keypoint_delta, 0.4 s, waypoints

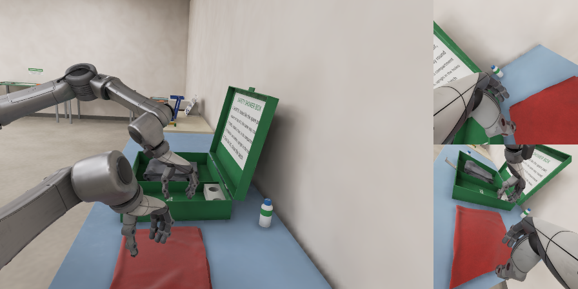R -136 387 514, 0 100 0, 51 0 86, 49, tips 13 18 134, 25 84 135, 7 83 135, -11 84 132. L -92 378 748, -2 100 0, -95 -2 -32, 53, tips 13 -16 134, 25 -86 135, 7 -86 135, -11 -86 131. Base. Camera 557, 2 26 96, 100 -8 0

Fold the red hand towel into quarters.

R457529509516500488483500511t501500500i500500500r500500500 L542528480495500503507500496t500501500i500499500m500500500r500499500
